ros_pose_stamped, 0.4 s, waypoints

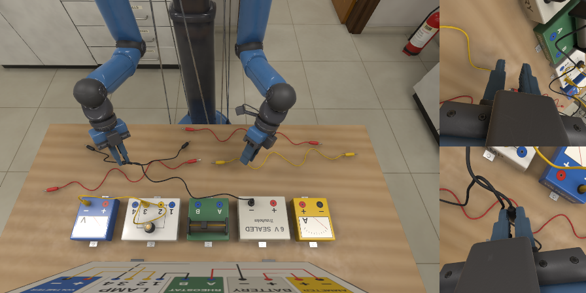R 444 -199 924, 42 13 -90, 62 -76 18, 11. L 433 199 922, 37 -32 -87, 61 -62 49, 23. Base. Camera 754 111 1577, -48 0 -88, -1 100 0
right_pose: {position: {x: 0.4443, y: -0.1995, z: 0.9243}, orientation: {x: 0.911, y: 0.347, z: 0.224, w: 0.016}}
right_gripper: {position: 0.0113}
left_pose: {position: {x: 0.4331, y: 0.1986, z: 0.9216}, orientation: {x: 0.893, y: 0.372, z: 0.115, w: 0.225}}
left_gripper: {position: 0.0233}
base: {forward: 0.0000, left: 0.0000, turn_left: 0.000}

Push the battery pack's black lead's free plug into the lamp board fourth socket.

right_pose: {position: {x: 0.5056, y: -0.1801, z: 0.9183}, orientation: {x: 0.880, y: 0.200, z: 0.426, w: -0.065}}
right_gripper: {position: 0.0000}
left_pose: {position: {x: 0.4114, y: 0.1766, z: 0.9054}, orientation: {x: 0.794, y: 0.547, z: -0.069, w: 0.256}}
base: {forward: 0.0001, left: 0.0001, turn_left: 0.000}
